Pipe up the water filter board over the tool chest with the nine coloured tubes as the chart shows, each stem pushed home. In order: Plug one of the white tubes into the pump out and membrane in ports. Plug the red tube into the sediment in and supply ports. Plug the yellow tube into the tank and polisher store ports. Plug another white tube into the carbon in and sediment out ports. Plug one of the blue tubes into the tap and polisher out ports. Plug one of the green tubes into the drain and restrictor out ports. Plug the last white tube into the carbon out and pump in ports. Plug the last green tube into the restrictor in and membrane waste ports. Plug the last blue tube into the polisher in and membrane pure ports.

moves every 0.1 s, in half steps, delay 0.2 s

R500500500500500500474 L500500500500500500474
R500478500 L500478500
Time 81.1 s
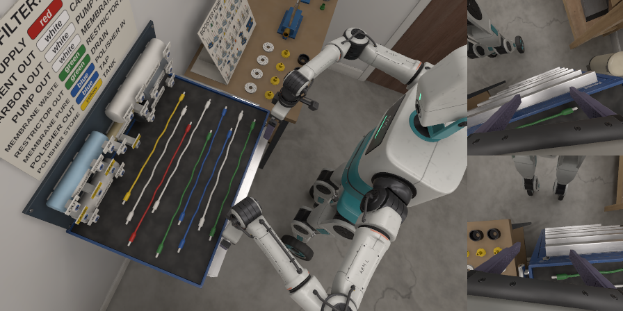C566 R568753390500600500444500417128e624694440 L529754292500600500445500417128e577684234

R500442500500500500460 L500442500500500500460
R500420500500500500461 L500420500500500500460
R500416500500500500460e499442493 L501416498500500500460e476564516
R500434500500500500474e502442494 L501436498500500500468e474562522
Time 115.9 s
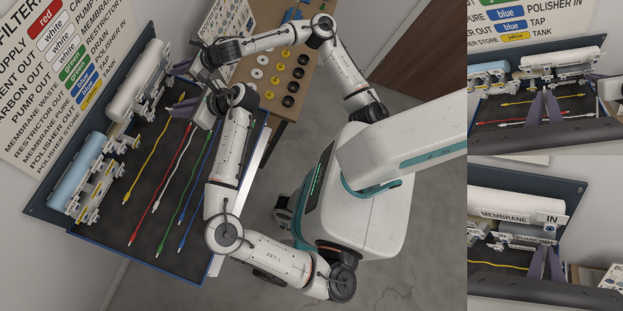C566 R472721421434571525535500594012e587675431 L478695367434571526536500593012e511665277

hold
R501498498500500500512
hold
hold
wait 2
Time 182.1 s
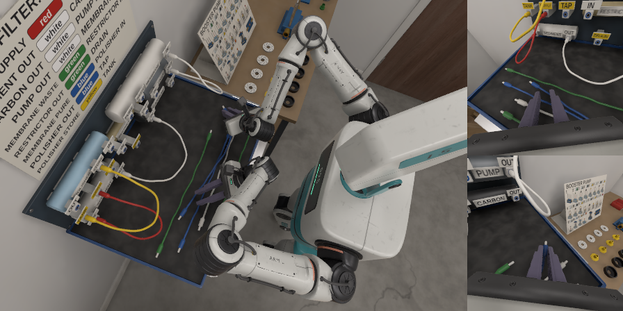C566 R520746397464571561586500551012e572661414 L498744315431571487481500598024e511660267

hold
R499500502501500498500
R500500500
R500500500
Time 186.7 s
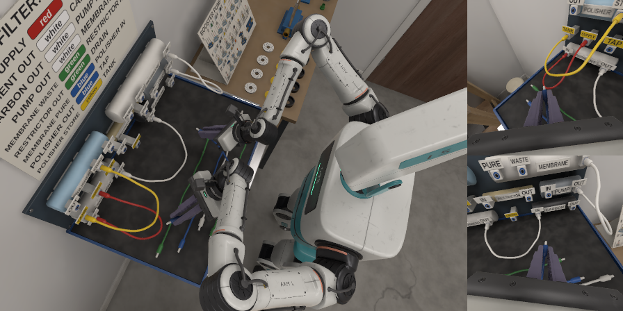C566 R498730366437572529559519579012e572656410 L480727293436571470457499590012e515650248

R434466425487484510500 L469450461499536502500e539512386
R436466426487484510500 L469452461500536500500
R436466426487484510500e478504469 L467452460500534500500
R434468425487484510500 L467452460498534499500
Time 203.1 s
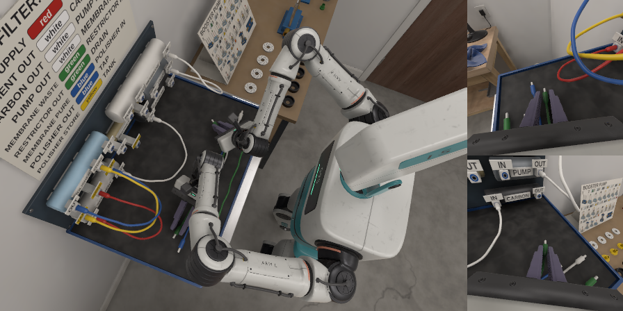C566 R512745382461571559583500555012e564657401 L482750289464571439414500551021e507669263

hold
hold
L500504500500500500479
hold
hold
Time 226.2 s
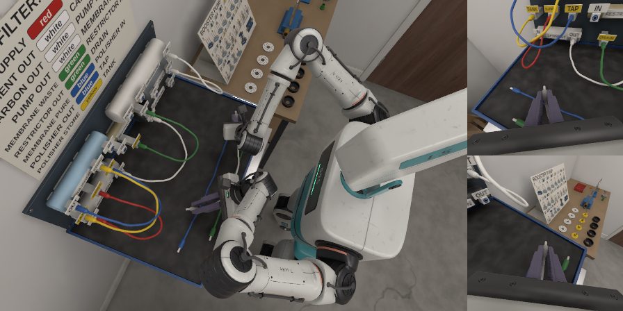C566 R529744392490571570599500514012e564654398 L494742307430571492489500599012e515650258

R484502517500462500500 L485472557502514501500e510488513
R485502515500462500500 L487474557500514500500
R485504515500462500500e535502545 L486474559500514500500
R485506515500462500500e541522563 L484474558502512501500
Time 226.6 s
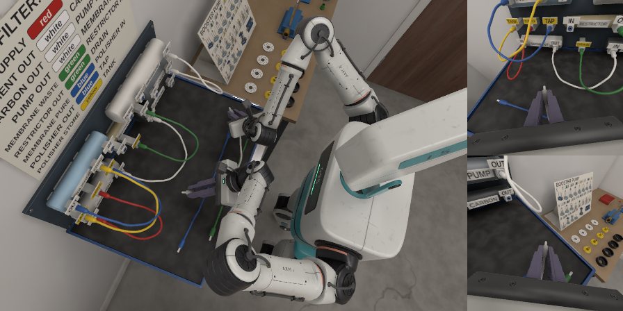C566 R525743395470571564591500542012e571650404 L491736319429571500501500600012e516648259

R485506515500464500500e545540575 L485474557502512501500
R485504515500462500500e554548579 L485474557500514500500
R485504515500462500500e565552577 L485474557500514500500
R485504515499462502500e574556572 L487476557500512500500
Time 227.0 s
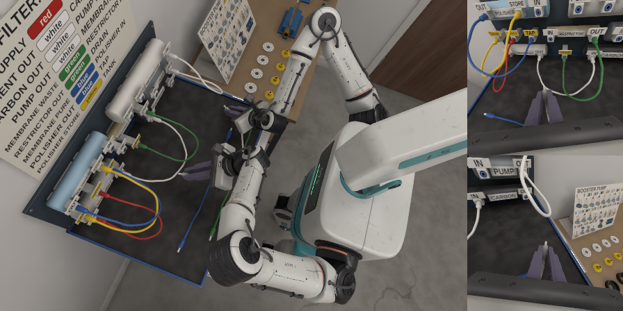C566 R522745399453571553575500567012e580655417 L488730332430571507510500599012e517647263

R482502516499462502500e580558564 L485476557500512500500
R475502518500462500500e583560556 L484474558502514501500
R452500528500466500500e562548534 L485474557502514501500
R426494536500472500500e532522516 L485474557500512500500
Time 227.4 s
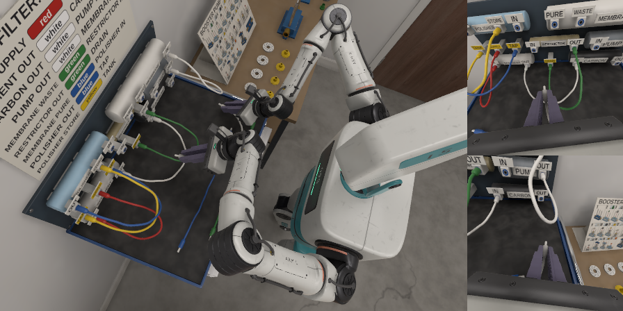C566 R518745402440571537552500585012e596667433 L484725345431571514520500598012e518647267

R408490539500482500500e494504500 L485476557500512500500
R401488539e462492486 L485476557502514501500
R408488533e450486479 L483474556502514501500
R419486529 L487474553502512501500
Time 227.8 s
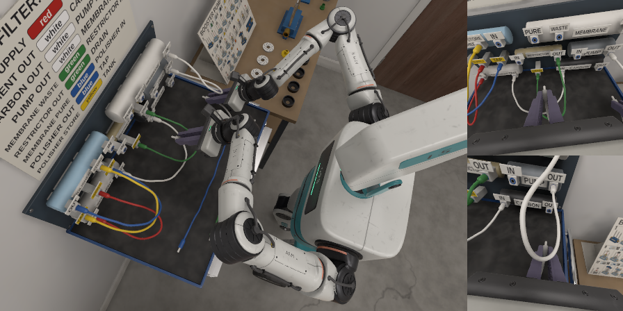C566 R501744411435571526536500593012e603673437 L481719358433571520529500596012e519648272

R431488525 L492484534
R444490520500498500500
R469494511 L500500500
R490496502
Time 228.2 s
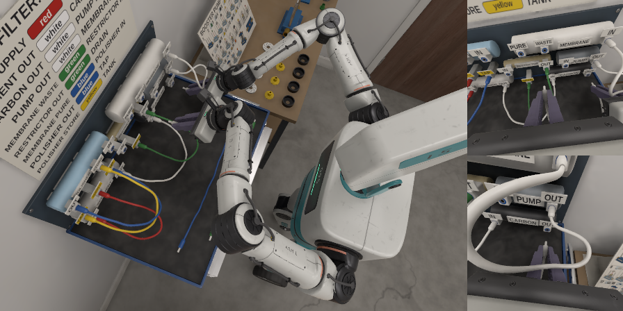C566 R484742417435571526536500593012e593671433 L479715367434571525536500593012e519649276

hold
hold
hold
R485498505
R472498510
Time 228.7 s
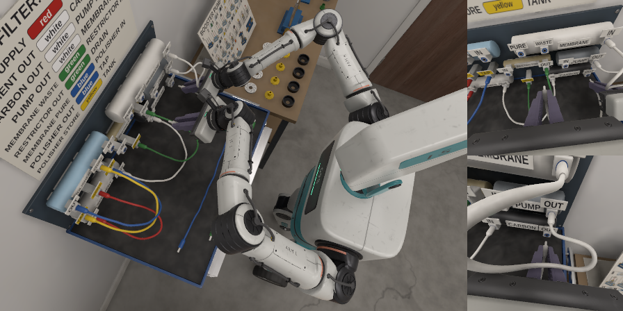C566 R481741418434571525536500593012e591671432 L479715366434570526536500593012e519649276

R472498510500500500500
R482500508
R487500505
R490498502
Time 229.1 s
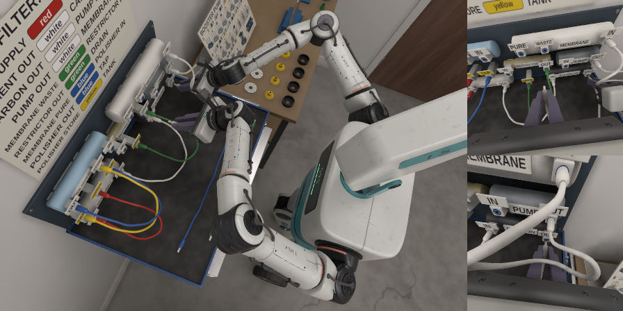C566 R477741419434571525536500593012e588671431 L479715366434570525536500593012e519649276

R493498501
hold
hold
R486496507501498503500
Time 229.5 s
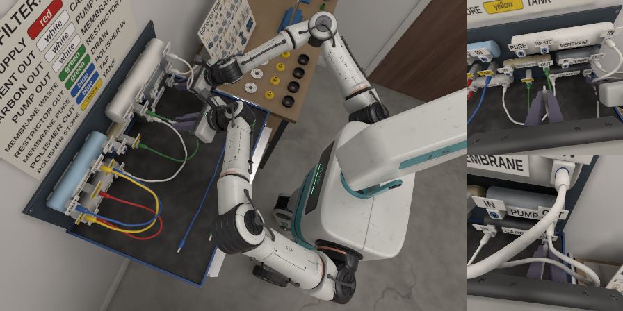C566 R475741420434571525536500593012e586671430 L479715366434570525536500593012e519649276

R476496512502498505500
R465492516503498508500
R457490519503498508500
R457488521503498508500
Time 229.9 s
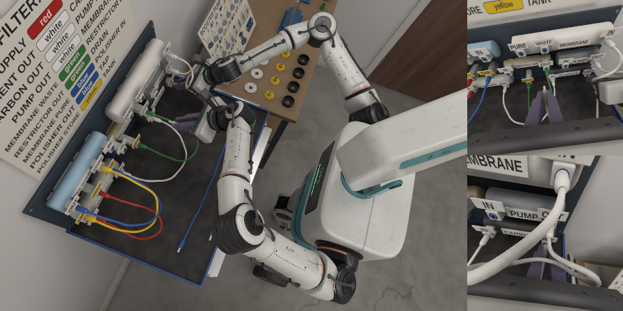C566 R474741421434571525535500594012e586672430 L479714366434570526536500593012e519649276

R462490519
R475492513504502506500
R487496505501504503500
R495498502
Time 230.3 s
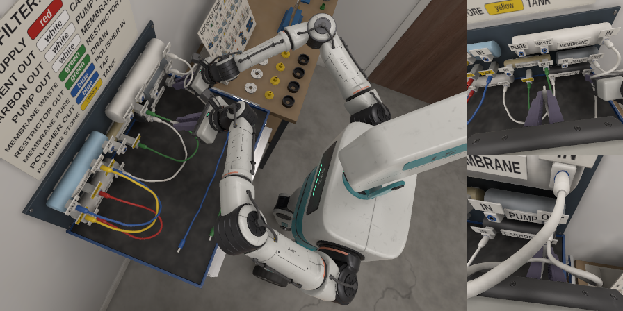C566 R473741421434571524534500594012e585672429 L480714366433570526536500593012e520649276

R497500501501502503500e499494497
R497500501500500500500
hold
hold
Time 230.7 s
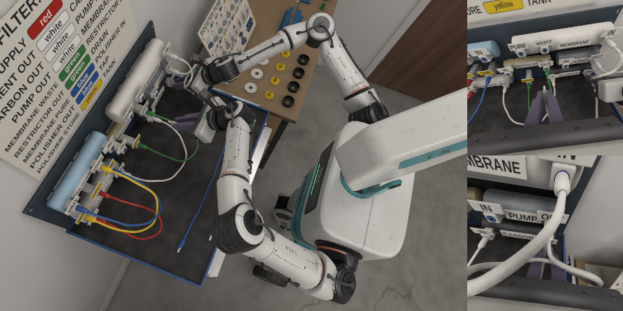C566 R473741421434571525536500593012e585672429 L479715366434570525536500593012e519649276

R497500501500500500512
hold
hold
hold
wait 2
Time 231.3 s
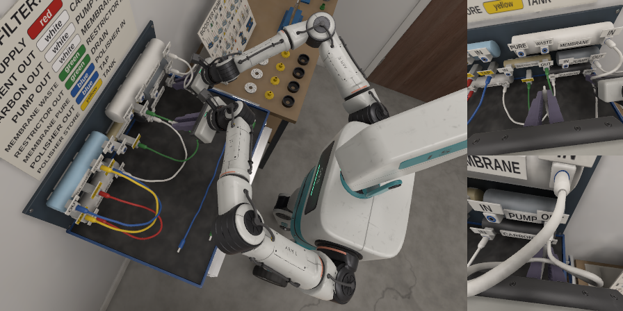C566 R473741421434571525536500593019e585671429 L479715366434570525536500593012e519649276

hold
hold
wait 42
R503496497
R527476487
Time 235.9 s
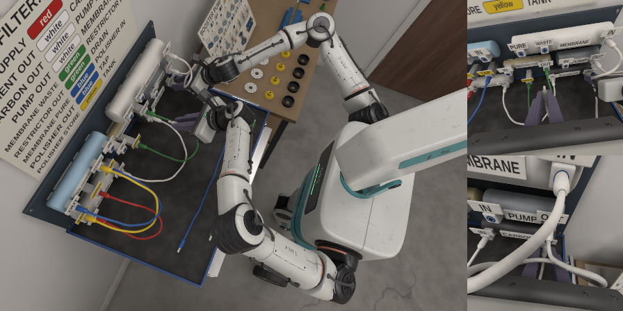C566 R473741421434571525536500593024e585671429 L479715366434570525536500593012e519649276

R554454479
R572442472
R582444469 L504498506501500498500
R585454468 L518498534513500495500
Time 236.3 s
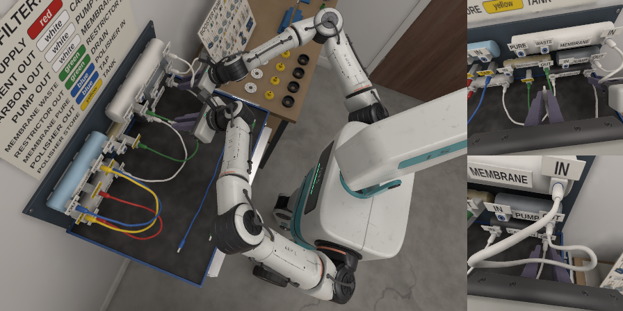C566 R481734418434571525536500593024e590669431 L479715366434571526536500593012e519649276

R585464468e556480510 L530496564524500490500
R590480466499504497500 L518504581525502491500
R595492464499508497500 L498514582520502493500
R598500463500510496500 L473522569512500496500e501536544
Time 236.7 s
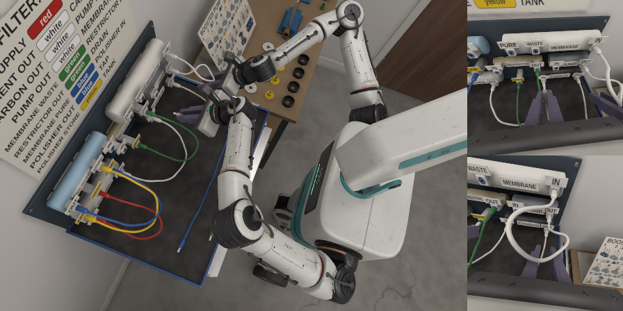C566 R499724411433570525536500593024e604664435 L483714376437570533535487593012e519651279

R600504464499514491500 L456526553e503536540
R597522465498518484500 L451524534e500534530
R592540467497520475500 L457518521
R584552470497522471500 L472508510
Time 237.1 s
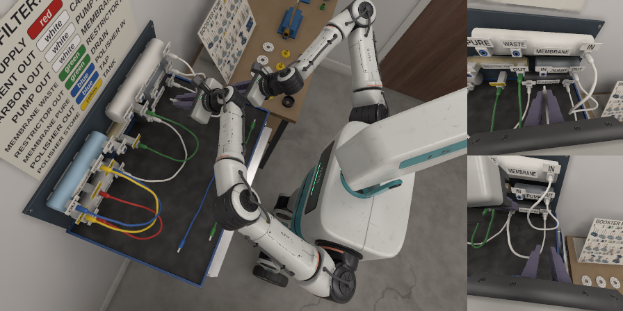C566 R521724403439573531544499590024e612663436 L476719390439570538535480592012e520659289

R574552474497522471500 L490502502
R546534484497514481500
R516512494499506493500e489490491
hold
